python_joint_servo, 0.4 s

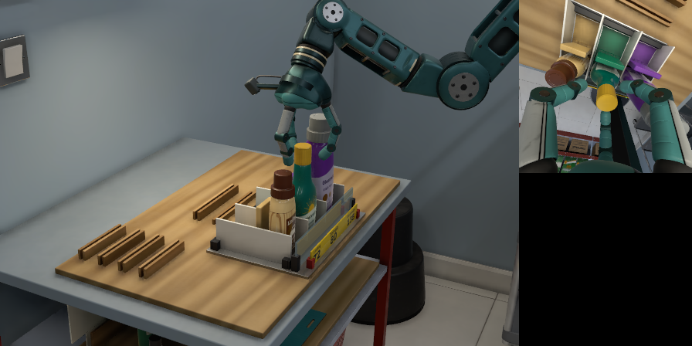R joints 11 28 93 32 -97 133, 553 -33 1052, -1 -2 -100, -68 -74 2, 59, tips 0 -40 153, 29 17 153, -34 19 153. Torso joints 827. Base. Camera 734 1192 1519, -8 -92 -38, -100 8 0
arm.servo_j([0.184, 0.494, 1.625, 0.557, -1.689, 2.317])
arm.gripper.move(0.059)
arm.move_thumb(0.000, -0.040, 0.153)
arm.move_index(0.029, 0.017, 0.153)
arm.move_middle(-0.034, 0.019, 0.153)
torso.move(0.827)
base.move(0.000, 0.000, 0.000)

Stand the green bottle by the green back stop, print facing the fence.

arm.gripper.move(0.077)
arm.move_thumb(0.000, -0.048, 0.153)
arm.move_index(0.039, 0.022, 0.153)
arm.move_middle(-0.041, 0.024, 0.153)
